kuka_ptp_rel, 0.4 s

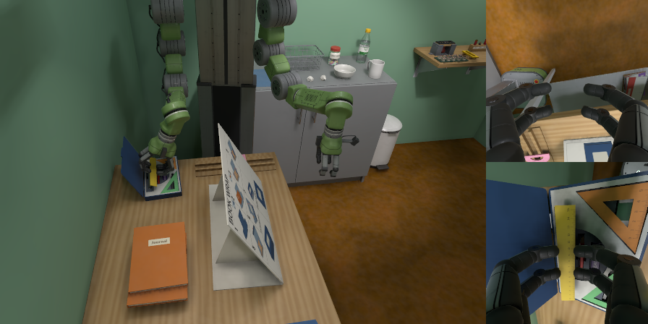R joints -12 -22 48 80 108 129 34, 449 -230 899, 11 -41 -91, -23 88 -42, 18, tips 19 -17 130, 18 17 130, -18 17 130, -18 -17 131. L joints 27 -12 63 59 126 141 -82, 451 388 942, 0 -1 -100, 100 0 0, 42, tips 18 29 131, 18 -29 131, -18 -29 131, -18 29 130. Torso joints 784. Base. Camera 1378 120 1703, -78 -2 -63, -4 100 2

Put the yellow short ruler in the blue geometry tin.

R: PTP_REL {A1 1.29, A2 1.09, A3 -1.64, A4 -0.75, A5 1.15, A6 -2.49, A7 0.68}
R: GRIP(3.4)
L: GRIP(42.6)
